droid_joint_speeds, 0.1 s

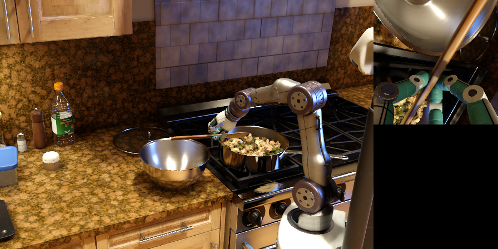R joints 28 7 107 27 20, 441 -202 185, 55 -29 -78, 49 -64 59, 4, tips 0 -15 124, 5 3 122, -5 3 123. Torso joints 597. Camera 57 1239 869, 30 -87 -40, -94 -33 2

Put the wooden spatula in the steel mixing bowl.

[-0.10, 0.42, -0.96, 1.14, 0.17, 1.00, 0.000, 0.000, 0.000, 0.000, 0.000, 0.000, 0.000, 0.000, 0.000, 0.000]
